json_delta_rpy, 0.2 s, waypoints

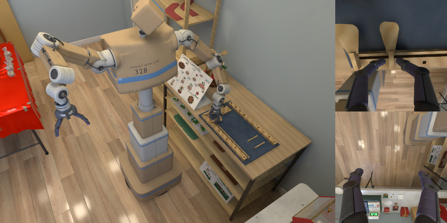R 287 -521 525, 0 0 -100, 0 100 0, 126, tips 0 -74 146, 0 74 147. L 274 431 50, 0 0 -100, 100 1 0, 24, tips 0 20 146, 0 -21 147. Base. Camera 1152 -520 1417, -59 36 -72, 51 86 2

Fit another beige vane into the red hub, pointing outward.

{"right": {"position": {"x": -0.3, "y": 0.0, "z": 0.0}, "rotation": {"roll": -0.1, "pitch": 0.0, "yaw": 0.0}, "index": {"index_x": 0.0, "index_y": -0.1, "index_z": 0.0}}, "left": {"position": {"x": 0.4, "y": 0.3, "z": -5.6}, "rotation": {"roll": 0.1, "pitch": -0.2, "yaw": 0.0}, "grip": 0.12, "thumb": {"thumb_x": 0.0, "thumb_y": -5.0, "thumb_z": 0.0}, "index": {"index_x": 0.0, "index_y": 5.0, "index_z": 0.0}}}
